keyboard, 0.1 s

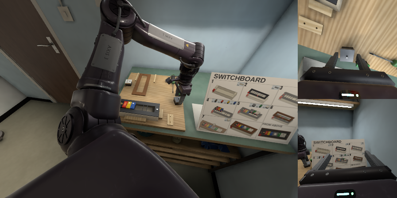R 441 219 79, 36 7 93, 93 -11 -35, 110. L 182 443 418, 0 100 0, -12 0 99, 58. Base. Head 50 47. Camera 1365, 0 73 68, 100 0 0

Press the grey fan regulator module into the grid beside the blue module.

L> f1
